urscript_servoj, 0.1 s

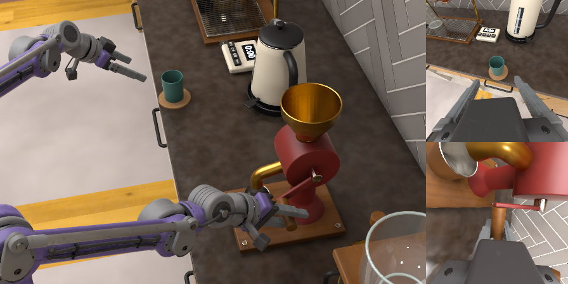R joints 19 1 115 -19 32 -56, 505 -413 130, 67 -45 -59, 42 -42 80, 24. L joints 8 26 93 33 47 -48, 698 181 158, 64 -30 -71, -43 -90 0, 80. Torso joints 290. Camera -265 -761 1204, 57 41 -71, 55 -83 -4
servoj([0.3398, 0.0214, 2.0130, -0.3340, 0.5519, -0.9805]) # right
rq_move(179) # right
servoj([0.1336, 0.4573, 1.6314, 0.5702, 0.8193, -0.8301]) # left
rq_move(0) # left
set_torso([0.290])

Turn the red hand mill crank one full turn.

servoj([0.3738, 0.1620, 2.0805, -0.2822, 0.5464, -1.0435]) # right
rq_move(189) # right
servoj([0.1317, 0.4601, 1.6306, 0.5677, 0.8187, -0.8275]) # left
